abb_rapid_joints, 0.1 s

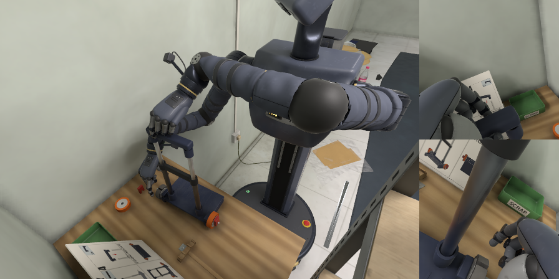R joints -7 29 15 119 43 -78 2, 438 -334 817, -2 17 -99, 100 9 -1, 50, tips 15 2 124, 15 92 126, 6 43 74, -10 40 66, -22 39 60. L joints 115 -15 -89 92 63 -86 119, 428 -247 1132, 20 -31 -93, -98 -6 -19, 9, tips 17 -32 123, 15 -66 125, 6 -45 63, -10 -43 56, -22 -42 51. Torso joints 677. Base. Camera 715 182 1545, -56 -47 -68, -60 80 -6
T_ROB_R: MoveAbsJ [-7.4,29.3,15.2,118.6,43.3,-78.3,1.7], vmax, fine, tool0;
T_ROB_R: g_MoveTo 50.2;
T_ROB_R: Set_thumb [15.0,2.1,124.3];
T_ROB_R: Set_index [14.7,91.5,125.6];
T_ROB_R: Set_middle [6.5,43.2,74.5];
T_ROB_R: Set_ring [-9.8,40.2,66.0];
T_ROB_R: Set_little [-21.7,39.4,59.6];
T_ROB_L: MoveAbsJ [115.3,-14.6,-88.9,92.0,63.1,-86.2,118.6], vmax, fine, tool0;
T_ROB_L: g_MoveTo 8.7;
T_ROB_L: Set_thumb [16.5,-31.6,122.5];
T_ROB_L: Set_index [15.2,-65.5,125.1];
T_ROB_L: Set_middle [6.4,-45.1,62.7];
T_ROB_L: Set_ring [-10.4,-42.8,55.9];
T_ROB_L: Set_little [-21.9,-41.6,51.1];
Set_torso [677.4];
Set_base [0.0,0.0,0.0];

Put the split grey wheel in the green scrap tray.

T_ROB_R: MoveAbsJ [-8.2,28.6,14.6,116.5,42.8,-76.0,0.2], vmax, fine, tool0;
T_ROB_R: g_MoveTo 49.8;
T_ROB_R: Set_thumb [15.0,2.4,124.0];
T_ROB_R: Set_index [14.5,91.6,125.5];
T_ROB_R: Set_middle [6.5,43.2,74.6];
T_ROB_R: Set_ring [-9.9,40.1,65.5];
T_ROB_R: Set_little [-21.5,39.4,59.7];
T_ROB_L: MoveAbsJ [114.4,-15.0,-89.9,91.7,63.0,-85.8,118.6], vmax, fine, tool0;
T_ROB_L: g_MoveTo 0.0;
T_ROB_L: Set_thumb [20.2,-68.8,104.0];
T_ROB_L: Set_index [24.3,-22.4,101.2];
T_ROB_L: Set_ring [-10.6,-43.1,55.7];
T_ROB_L: Set_little [-21.5,-41.5,51.0];
